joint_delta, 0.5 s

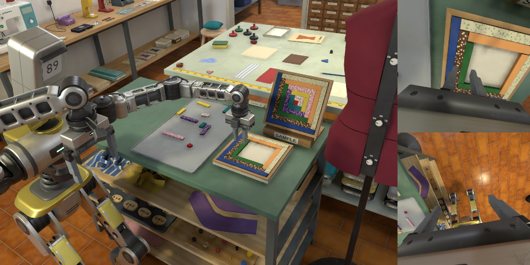R joints 150 17 -119 78 -35 99 -130, 394 -86 369, 0 0 -100, 0 -100 0, 110. L joints 82 71 -78 63 86 -93 81, 446 557 67, 0 0 -100, 100 -2 0, 29. Torso joints 320. Base. Camera 1053 -487 927, -51 65 -56, 82 57 -8

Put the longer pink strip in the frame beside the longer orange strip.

L499637523696529465386500 B500500500
